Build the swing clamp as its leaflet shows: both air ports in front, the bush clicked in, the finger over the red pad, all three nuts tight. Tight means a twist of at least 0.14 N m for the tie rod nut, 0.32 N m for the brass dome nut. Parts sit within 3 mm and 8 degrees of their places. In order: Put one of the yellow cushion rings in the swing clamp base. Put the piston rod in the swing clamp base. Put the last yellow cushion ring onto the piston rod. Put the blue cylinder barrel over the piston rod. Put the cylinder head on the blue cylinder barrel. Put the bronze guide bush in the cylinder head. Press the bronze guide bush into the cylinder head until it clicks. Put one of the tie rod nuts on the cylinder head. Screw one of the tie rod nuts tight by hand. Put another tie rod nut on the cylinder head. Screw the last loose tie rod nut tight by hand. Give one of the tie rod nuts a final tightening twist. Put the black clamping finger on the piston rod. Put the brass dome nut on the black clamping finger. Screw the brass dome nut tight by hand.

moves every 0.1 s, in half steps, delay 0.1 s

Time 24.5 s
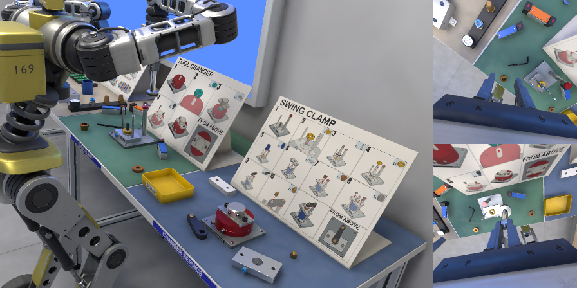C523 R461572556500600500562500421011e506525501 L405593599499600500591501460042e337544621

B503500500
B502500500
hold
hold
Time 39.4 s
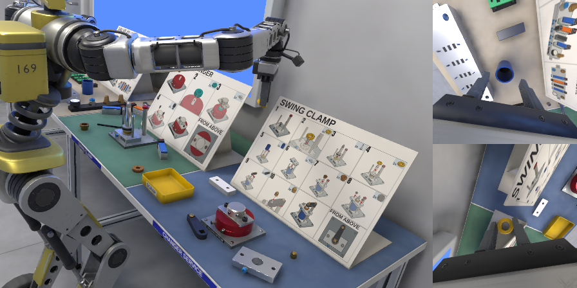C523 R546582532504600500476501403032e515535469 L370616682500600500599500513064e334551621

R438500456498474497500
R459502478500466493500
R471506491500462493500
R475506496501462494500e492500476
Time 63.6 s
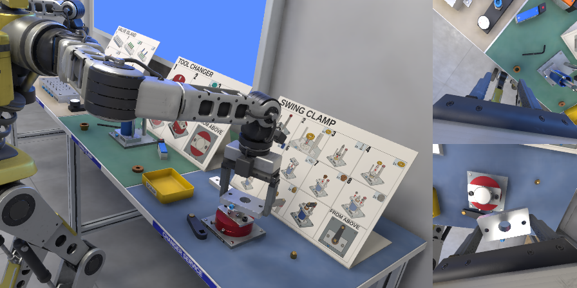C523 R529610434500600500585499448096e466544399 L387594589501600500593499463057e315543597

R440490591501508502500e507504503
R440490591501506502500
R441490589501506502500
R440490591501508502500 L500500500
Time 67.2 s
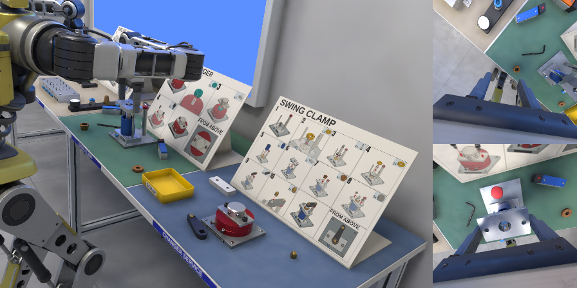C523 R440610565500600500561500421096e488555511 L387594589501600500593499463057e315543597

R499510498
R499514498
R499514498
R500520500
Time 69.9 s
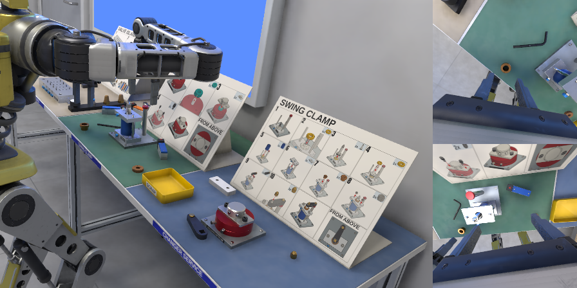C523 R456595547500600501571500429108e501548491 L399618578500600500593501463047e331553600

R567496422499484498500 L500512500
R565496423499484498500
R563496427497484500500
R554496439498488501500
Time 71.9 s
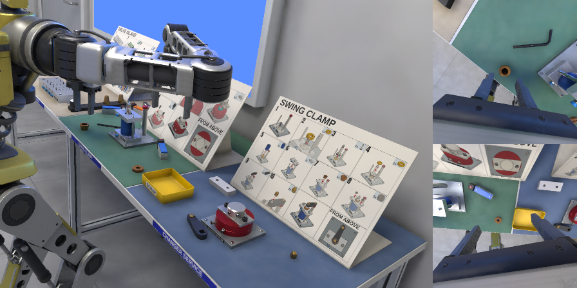C523 R479593519500600500583500444108e504548453 L399625577500600500593500463047e332555600

L500556500499502498500
L499546498
L500532500
L500516500
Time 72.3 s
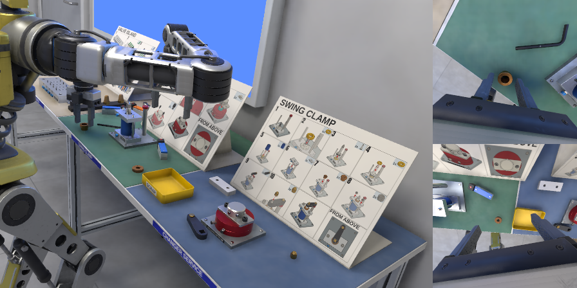C523 R479593520500600500583500444108e504548453 L399635577500600500592500462047e332561599

hold
hold
hold
L500500500500500500460
L500500500500500500460
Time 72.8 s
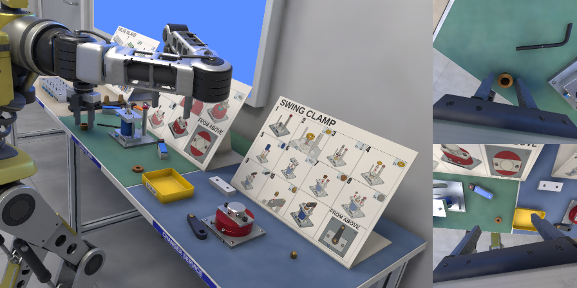C523 R479593520500600500583500444108e504548453 L399636577500600500592500462047e333562599

L500500500500500500460
hold
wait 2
L500476500
L500450500
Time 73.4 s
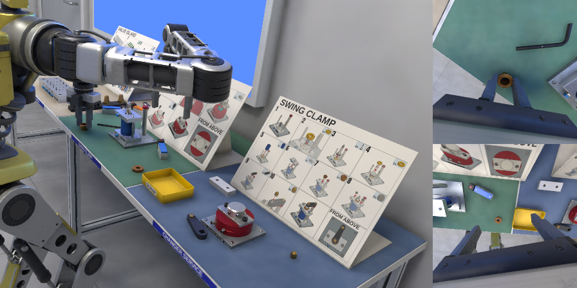C523 R479593520500600500583500444108e504548453 L399636577501600500592499462031e333562599

L500426500
L503412500
L513404498
L529408492
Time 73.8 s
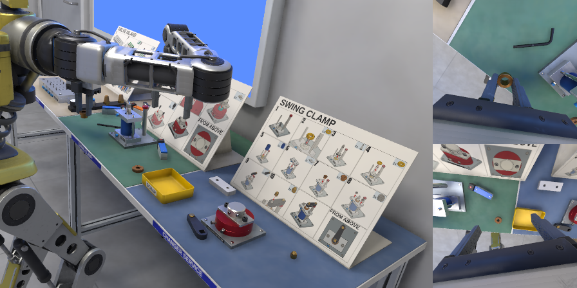C523 R479593520500600500583500444108e504548453 L399622577501600500592499462031e331556600

L552426483e560460504
L572444477
L584456474
L589460473500500500500
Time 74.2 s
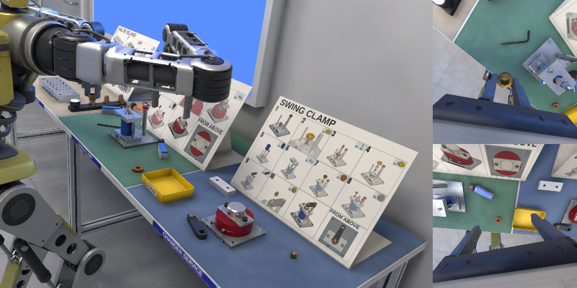C523 R479593520500600500583500444108e504548453 L409606574500600500592500462031e342547600

L589460473
L589462473
L587470474
L578480475
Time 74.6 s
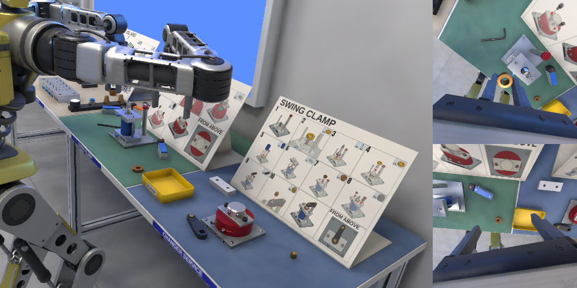C523 R479593520500600500583500444108e504548453 L428597568500600500592500462031e362543597

L552506483
L523528494
L506528501
hold
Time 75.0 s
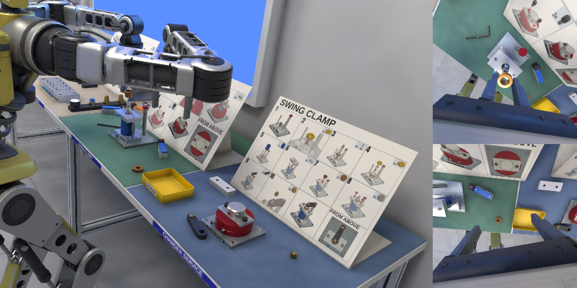C523 R479593519500600500583500444108e504548453 L440598565500600500592500462031e373544592

L500502500
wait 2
L500500500
L500502500
L500512500
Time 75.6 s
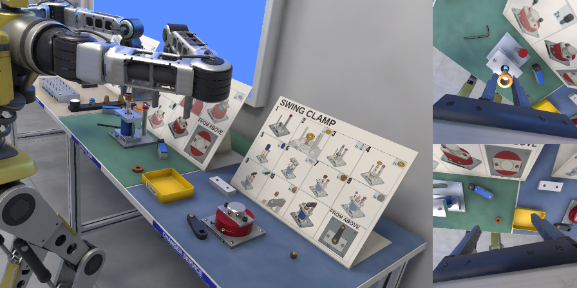C523 R479593520500600500583500444108e504548452 L440599565500600500592500462031e373545592

L500522500
L500528500
L500528500
L500524500
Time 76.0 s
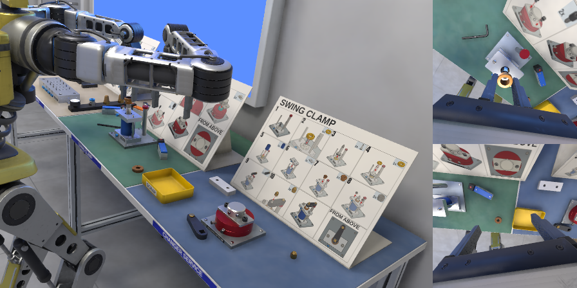C523 R479593520500600500583500444108e504548452 L440603565500600500592500462031e373547592

L500520500
L500528500
L500536500
L500534500
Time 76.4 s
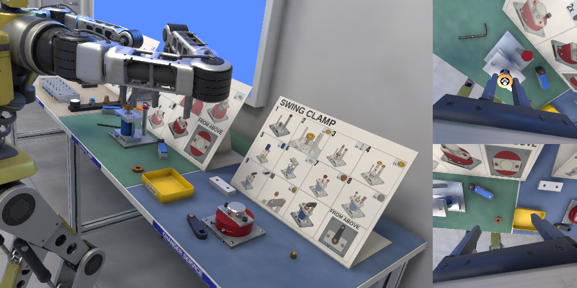C523 R479593519500600500583500444108e504548452 L440609565500600500592500462031e373549592

L500524500
L500512500
L500504500
hold
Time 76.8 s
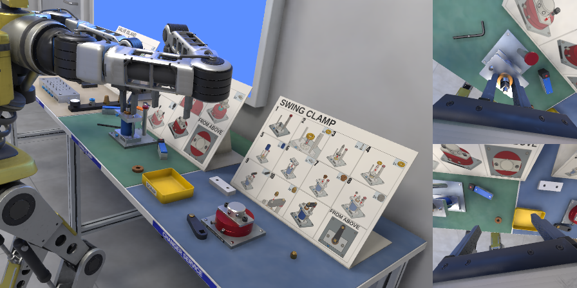C523 R479593520500600500583500444108e504548452 L440614565500600500592500462031e373552592

hold
L500502500500500500510
L500502500500500500506
hold
hold
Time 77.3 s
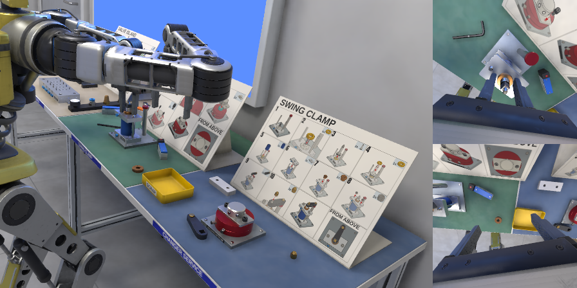C523 R479593520500600500583500444108e504548452 L440614565500600500592500462037e373552592

L500492500
L500480500
L500476500
L501486502
hold
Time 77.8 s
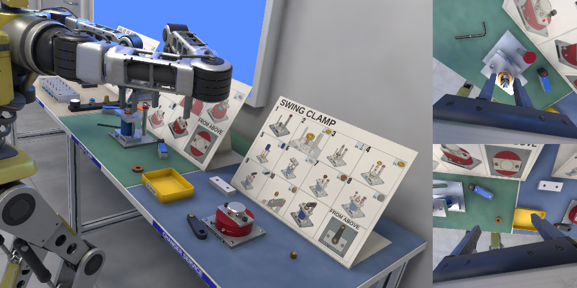C523 R479593520500600500583500444108e504548452 L440611565500600500592500462037e373551592

hold
hold
L499500498500500500484
hold
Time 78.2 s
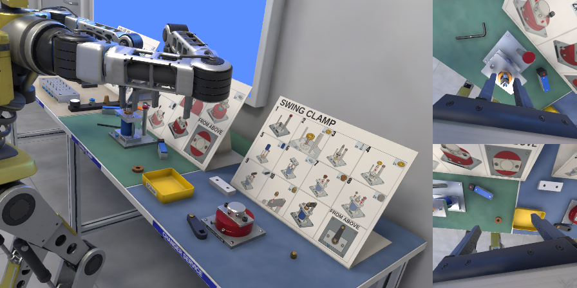C523 R479593520500600500583500444108e504548452 L440611565500600500592500462034e373551592

hold
hold
L501504502
L501512502
L500516500
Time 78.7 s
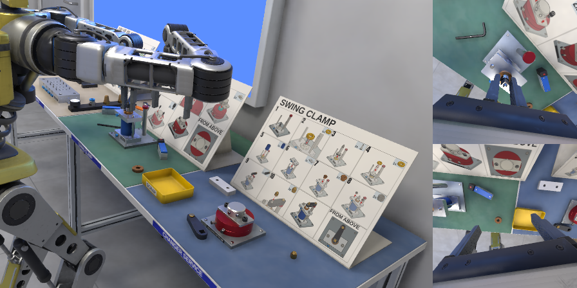C523 R479593520500600500583500444108e504548452 L440611565500600500592500462021e373551592

hold
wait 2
L500512500
L500516500
L500522500
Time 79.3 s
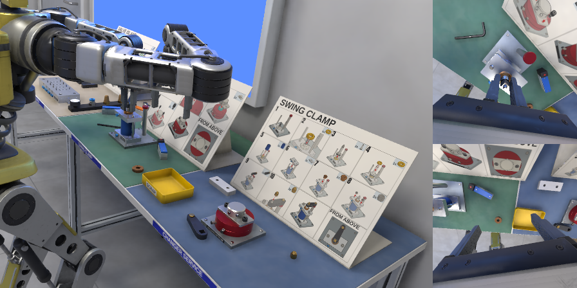C523 R479593519500600500583500444108e504548452 L440612565501600500592500462021e373551592

L500526500
L500530500
L500532500
L500534500
hold
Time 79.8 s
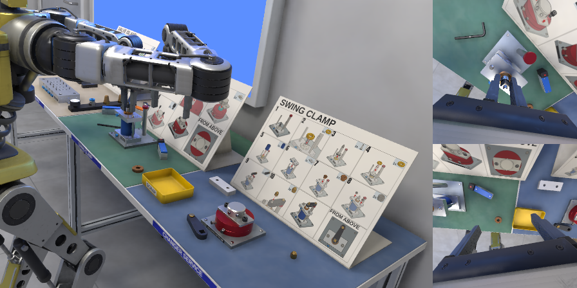C523 R479593519500600501583500444108e504548452 L440612565501600501592500462021e373551592

hold
L500524500
L500514500
L500506500
L500498500
L500496500
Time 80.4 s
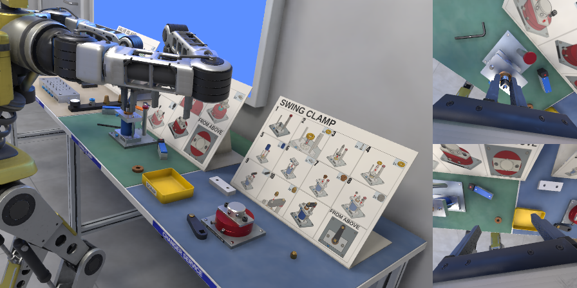C523 R479593519500600500583500444108e504548452 L440612565500600500592500462021e373551592

hold
hold
hold
L500500500500500500517
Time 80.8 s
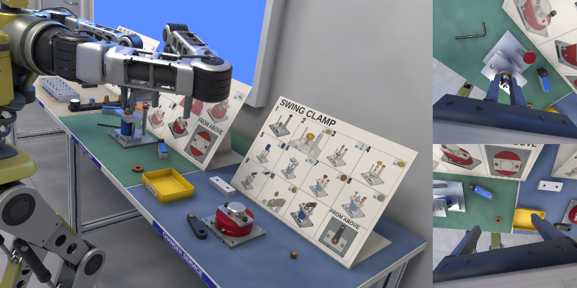C523 R479593520500600500583500444108e504548452 L440612565500600500592500462021e373551592

hold
hold
hold
L500502500
L500508500
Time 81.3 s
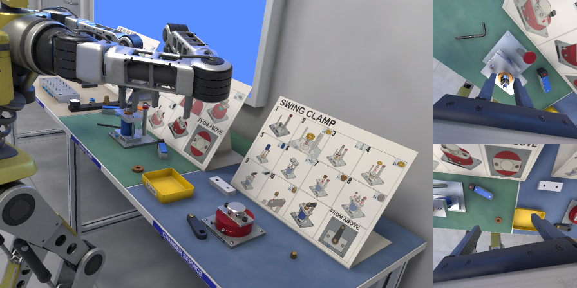C523 R479593520500600500583500444108e504548452 L440612565500600500592500462038e373551592

L500516500
hold
L500504500
hold
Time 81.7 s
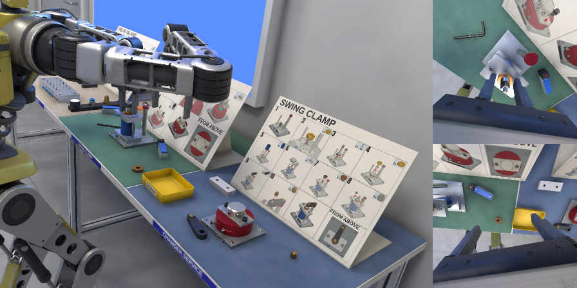C523 R479593520500600500583500444108e504548452 L440614565500600500592500462038e373552592

hold
L500500500500500500462
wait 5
L500498500
L500496500
hold
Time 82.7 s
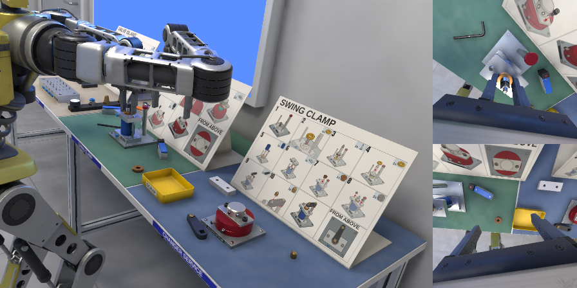C523 R479593520500600500583500444108e504548452 L440614565500600500592500462031e373552592

L500496500
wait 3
L500502500
L500504500
L500504500
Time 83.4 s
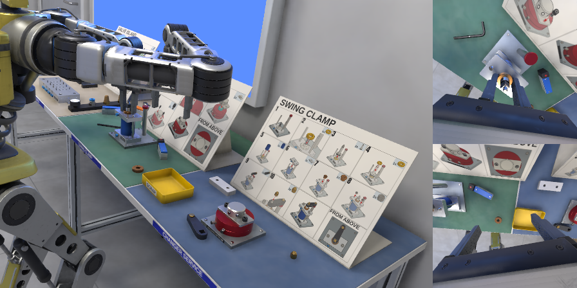C523 R479593520500600500583500444108e504548452 L440613565500600500592500462031e373552592

hold
hold
L500502500500500500510
L500502500500500500506
hold
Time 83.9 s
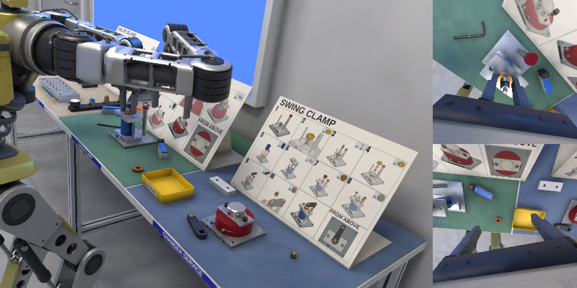C523 R479593520500600500583500444108e504548452 L440614565500600500592500462033e373552592

hold
hold
hold
L500474500
L498448501
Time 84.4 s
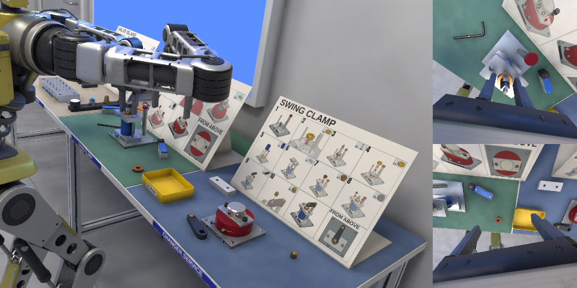C523 R479593520500600500583500444108e504548452 L440614565500600500592500462037e373552592

L490424510500498500500
L475418520498494501500
L453438544500486500500
L432470564500480500500
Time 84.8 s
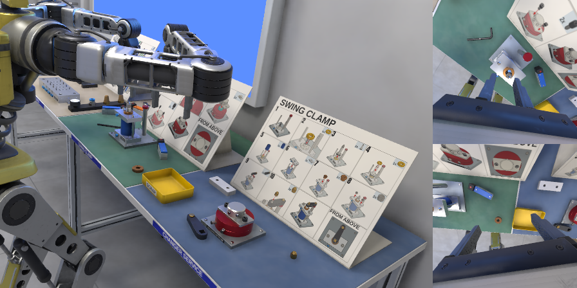C523 R479593519500600500583500444108e504548452 L437598568501600500594499465037e370545593

L422488573500476500500e409490528
L421494572498476501500e408494522
L421498572500476503500e410496516
L419500573501476502500
